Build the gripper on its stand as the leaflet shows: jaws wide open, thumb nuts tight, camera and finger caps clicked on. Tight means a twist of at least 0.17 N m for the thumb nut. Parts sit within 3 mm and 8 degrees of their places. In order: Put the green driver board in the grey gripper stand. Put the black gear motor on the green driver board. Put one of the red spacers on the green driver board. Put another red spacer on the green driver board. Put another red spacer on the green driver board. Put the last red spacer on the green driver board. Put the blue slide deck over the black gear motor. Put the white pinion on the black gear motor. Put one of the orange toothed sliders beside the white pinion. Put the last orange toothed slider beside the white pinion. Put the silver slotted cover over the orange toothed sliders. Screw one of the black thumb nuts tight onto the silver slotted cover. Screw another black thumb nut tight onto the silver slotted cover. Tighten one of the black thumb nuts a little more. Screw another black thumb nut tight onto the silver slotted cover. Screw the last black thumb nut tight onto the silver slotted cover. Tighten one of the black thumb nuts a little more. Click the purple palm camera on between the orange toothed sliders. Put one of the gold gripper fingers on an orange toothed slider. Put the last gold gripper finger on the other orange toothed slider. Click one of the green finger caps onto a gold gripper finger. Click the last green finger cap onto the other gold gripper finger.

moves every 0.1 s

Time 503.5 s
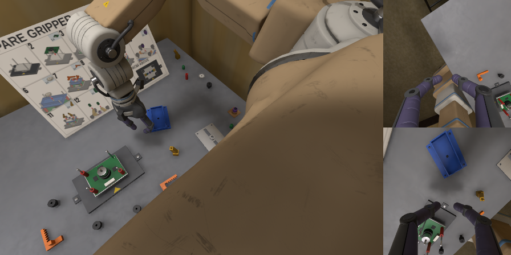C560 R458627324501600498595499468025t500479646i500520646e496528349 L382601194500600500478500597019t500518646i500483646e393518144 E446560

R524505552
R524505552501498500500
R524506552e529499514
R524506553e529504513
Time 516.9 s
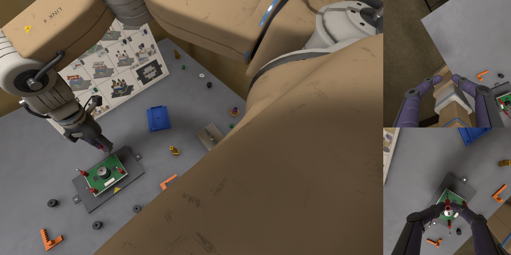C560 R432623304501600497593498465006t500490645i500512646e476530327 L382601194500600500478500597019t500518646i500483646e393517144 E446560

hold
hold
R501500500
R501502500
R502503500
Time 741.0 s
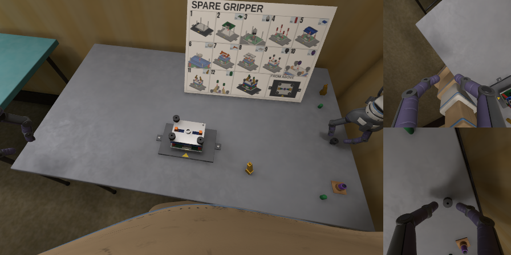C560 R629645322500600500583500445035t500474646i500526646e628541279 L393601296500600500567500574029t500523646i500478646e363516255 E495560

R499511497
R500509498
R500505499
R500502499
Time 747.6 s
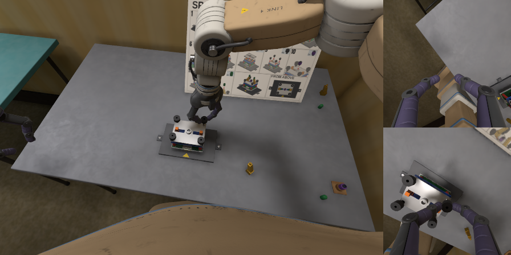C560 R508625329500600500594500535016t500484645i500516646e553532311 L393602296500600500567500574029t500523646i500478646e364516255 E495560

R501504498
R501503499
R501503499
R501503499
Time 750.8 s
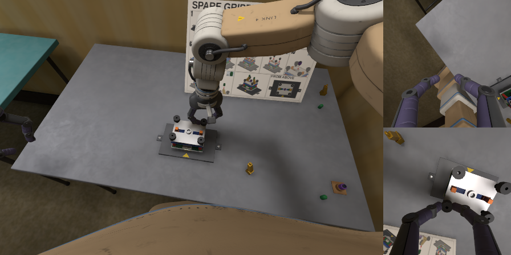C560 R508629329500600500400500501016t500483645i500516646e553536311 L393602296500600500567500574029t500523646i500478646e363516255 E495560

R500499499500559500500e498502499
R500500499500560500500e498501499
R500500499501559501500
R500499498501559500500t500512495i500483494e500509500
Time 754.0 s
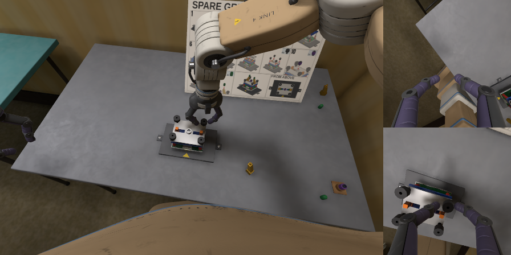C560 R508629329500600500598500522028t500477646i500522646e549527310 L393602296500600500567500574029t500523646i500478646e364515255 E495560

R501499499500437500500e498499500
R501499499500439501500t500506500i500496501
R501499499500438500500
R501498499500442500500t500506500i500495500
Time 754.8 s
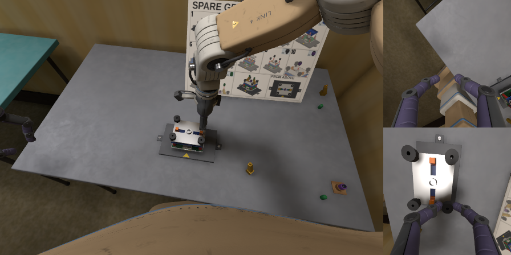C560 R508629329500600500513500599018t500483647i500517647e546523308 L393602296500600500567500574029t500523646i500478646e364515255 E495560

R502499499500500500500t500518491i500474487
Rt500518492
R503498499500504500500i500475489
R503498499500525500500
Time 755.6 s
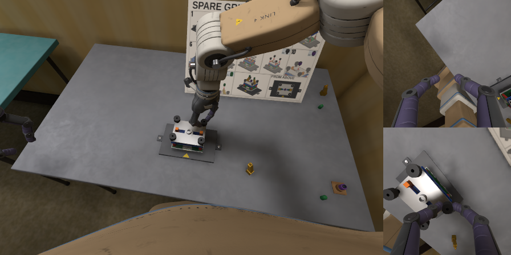C561 R508629329499600500584501554016t500485646i500517647e550527310 L393602296500600500567500574029t500523646i500478646e364515255 E495560

R502498497500562500500
R502498497499563500500
R501498496499563500500
R501498496499561500500
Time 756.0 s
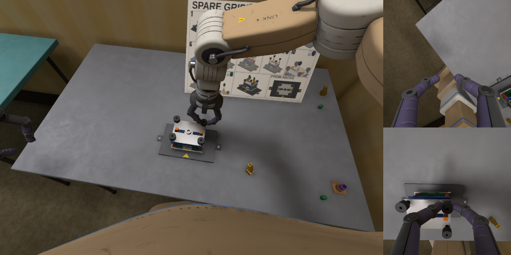C561 R508629329500600501595500469016t500485646i500517647e553533311 L393602296500600500567500574029t500523646i500478646e363515255 E495560

R500498496500563500500
R500498496500562500500e498507500
R499498496500563500500e497501498
R499498496500561501500e497499500
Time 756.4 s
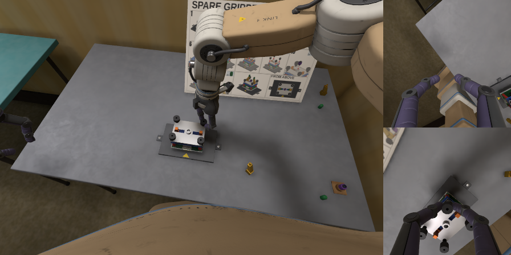C561 R509629329501600501538501407016t500484646i500517647e553536311 L393602296500600500567500574029t500523646i500478646e363515255 E495560

R498498497500562501500e497500499
R498498497500562501500e497500499
R498498498500563501500e497500499
R498498498500563501500e497502500
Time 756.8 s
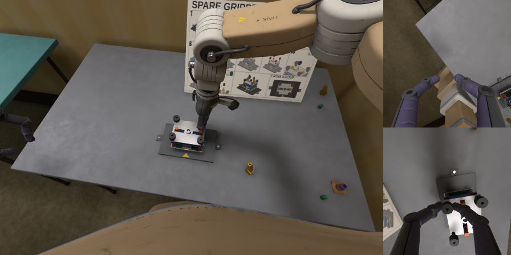C560 R509629329501600500453501412016t500484646i500517646e553536311 L393602296500600500567500574029t500523646i500478646e363515255 E495560

R498497499500562501500e497501500
R498497500500562501500e496499500
R498498500500562501500e497501500
R498498500501563501500e497500500
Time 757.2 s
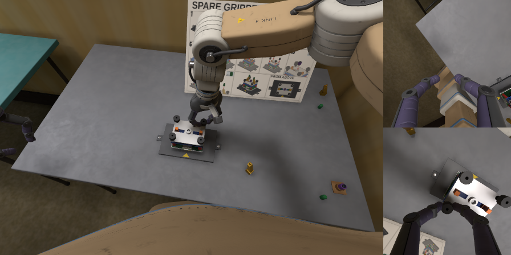C560 R508629329501600500402501480016t500484646i500516646e553536311 L393602296500600500567500574029t500523646i500478646e363515255 E495560

R499497501501562500500e497500499
R500497501500563500500e498500499
R500498501500563501500e499502501
R501498501501564501500e500500501
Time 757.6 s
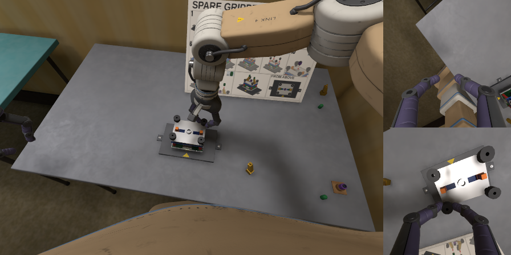C560 R508629329500600499422501562016t500484646i500516646e553536311 L393602296500600500567500574029t500523646i500478646e364515255 E495560

R502497501501562500500t500514494i500481492
R502497501500563500500t500505498i500493498e501508500
R502498500500559500500t500499500i500501500
R503498500501537500500t500497500i500503500
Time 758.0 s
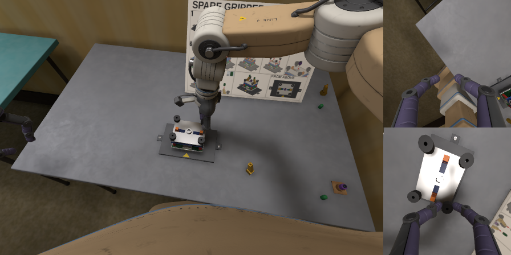C561 R508629329500600499493501600020t500482646i500518647e554539311 L393602296500600500567500574029t500523646i500478646e364515255 E495560

R502498499501511500500t500495500i500504500
R502498499500479500500
R501499498500455500500e495488499
R501499499500444500500
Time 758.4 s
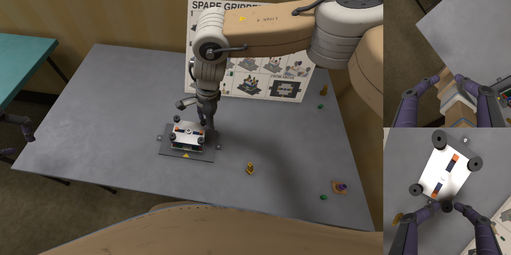C561 R508629329500600500458500591027t500478646i500521647e554538311 L393602296500600500567500574029t500523646i500478646e364515255 E495560

R501498499500440500500
R501498499500440500500
R501498499500440500500
R501499498500440500500e492485498
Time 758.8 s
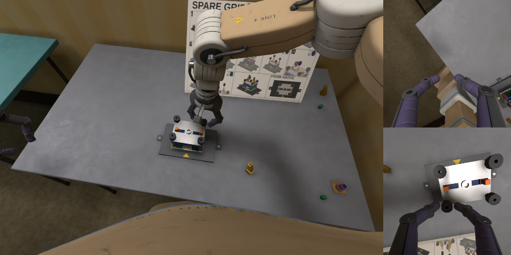C561 R508629329500600500404500528027t500478646i500521647e552533311 L393602296500600500567500574029t500523646i500478646e364515255 E495560

R501499499500441500500
R501498499500440500500
R501498499500441500500
R501499499500440500500e497498499
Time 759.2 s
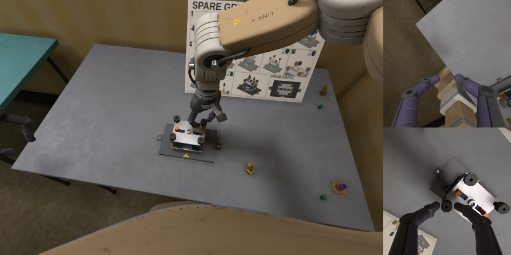C560 R508629329501600501417501445027t500478646i500522647e549527310 L393602296500600500567500574029t500523646i500478646e364515255 E495560

R501499499500441500500e499502500
R501499499499442500500e500501501
R502498498500440500500e498501499
R501499498500440500500e499502500
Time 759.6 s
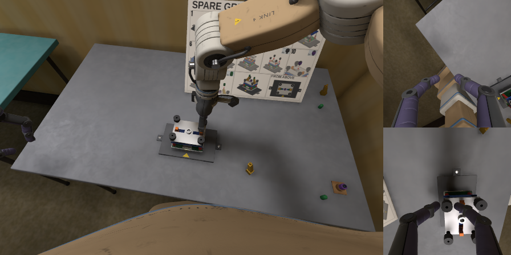C561 R508629329500600500486500401027t500478646i500522647e549526310 L393602296500600500567500574029t500523646i500478646e364515255 E495560

R501499499500441500500e498502500
R501499499500440500500e498500500
R502499499500440500500e499501500
R501498499500440500500e499501500
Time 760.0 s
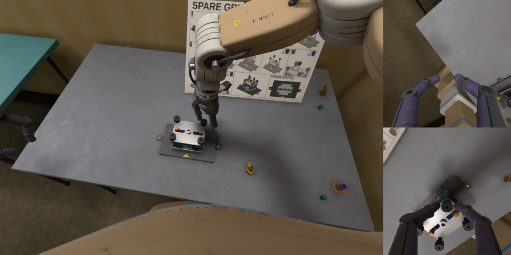C561 R508629329500600500565500424027t500478646i500522647e549527310 L393602296500600500567500574029t500523646i500478646e364515255 E495560

R501498499500440500500e499500500
R501499499500441500500e500500501
R501499499500441501500t500506500i500494500e500502500
R501499499500441501500e500502500
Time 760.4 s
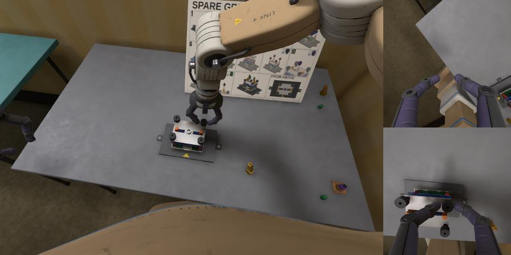C560 R508629329500600500600500500022t500481646i500519647e550526310 L393602296500600500567500574029t500523646i500478646e364515255 E495560

R501499498500443500500t500506500i500494500e498500500
R501498499500465500500t500502499i500497499
R501499499500486500500t500508497i500487495e500504501
R501499499t500514494i500478490
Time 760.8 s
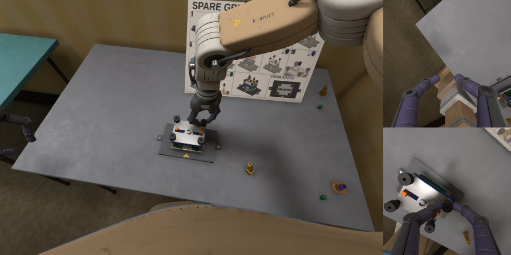C560 R508629329500600500591500541017t500484646i500517647e550527310 L393602296500600500567500574029t500523646i500478646e364515255 E495560

Rt500515493i500477489
Rt500509496i500485494
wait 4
R500497499
hold
hold
R501497499501524500500t500511495i500481492
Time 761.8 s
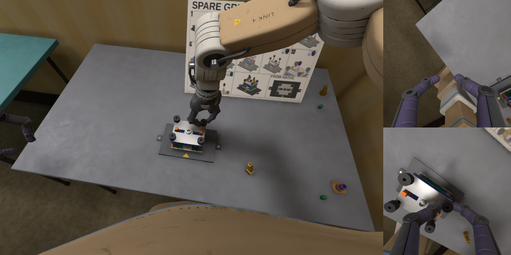C561 R508629329500600500591500541017t500484646i500517647e549528310 L393602296500600500567500574029t500523646i500478646e363515255 E495560

R501497499501548500500t500513495i500478491
R501498499500558501500t500515494i500476489
R501497499500559501500t500516493i500474488
R501497499500560500500
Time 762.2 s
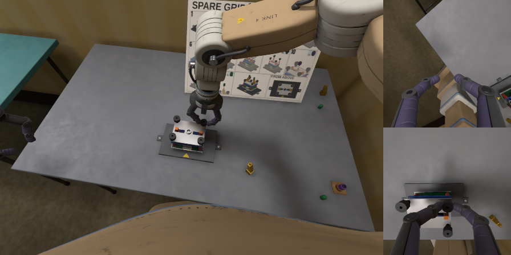C561 R508629329499600500595501468016t500485646i500517647e552533311 L393602296500600500567500574029t500523646i500478646e363515255 E495560

R501498498500559500500
R501497498500560500500e499507501
R501497498500560500500e498503500
R501497498500559500500e497501500
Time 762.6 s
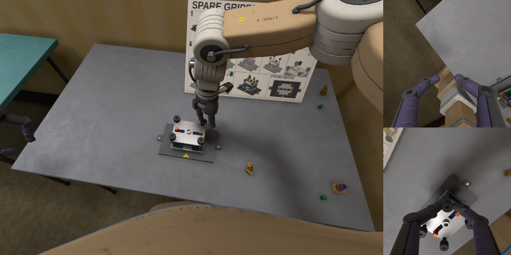C561 R508629329500600500539500408016t500484646i500516647e553536311 L393602296500600500567500574029t500523646i500478646e363515255 E495560

R501497498500559500500e497501500
R501497498500560500500e498500499
R501497498500559500500e496499500
R501497498500560500500e496499500
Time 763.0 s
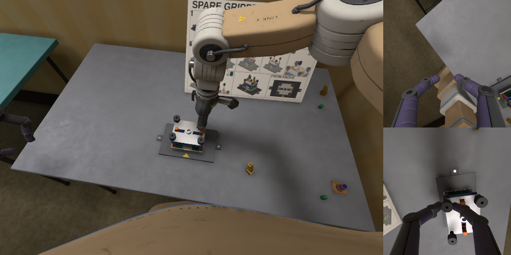C561 R508629329500600500456500410016t500484646i500516647e553536311 L393602296500600500567500574029t500523646i500478646e363515255 E495560

R501497499500559500500e497499499
R501497499500560500500e498501499
R501497498500560500500e498499499
R501497498500559500500e499501499
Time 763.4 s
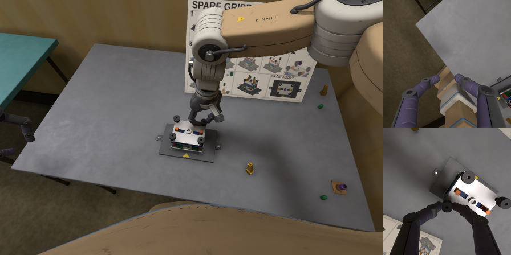C561 R508629329501600500403501474016t500484646i500516647e553536311 L393602296500600500567500574029t500523646i500478646e363515255 E495560

R500497498500559500500e498500499
R500497498500560501500e500500500
R500497498500559501500e500499500
R501497499500559500500e499501499
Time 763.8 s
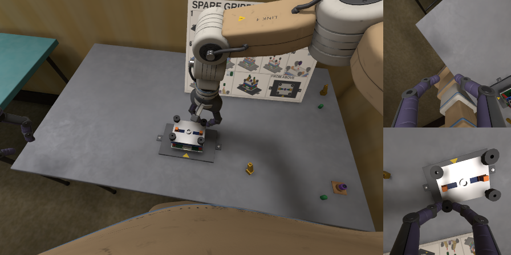C561 R508629329500600499416500555016t500484646i500516647e553536311 L393602296500600500567500574029t500523646i500478646e363515255 E495560

R500497498500560500500t500513495i500481492
R500497498500560500500t500504499i500493498e500508500
R500497499500555500500t500499500i500501500
R501497499501536500500t500497500i500503500
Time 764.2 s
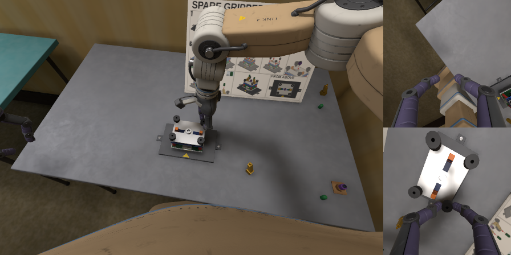C561 R508629329500600499485501599019t500482646i500517647e553539311 L393602296500600500567500574029t500523646i500478646e363515255 E495560

R501498499501509500500t500496499i500504499
R502499499500478500500
R502499499500454500500t500498500i500503500
R502499499500442500500
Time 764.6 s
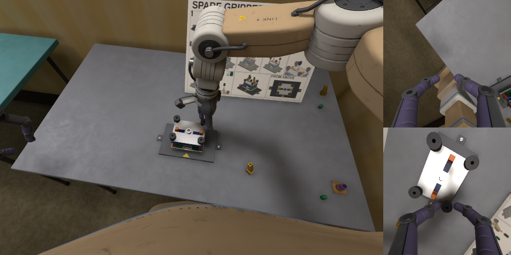C561 R508629329500600500465500594026t500478646i500521646e554538311 L393602296500600500567500574029t500523646i500478646e364515255 E495560

R501499499500438500500i500501500e494487498
R501498499500438500500
R501498498500439500500
R502499498499438500500e492485498
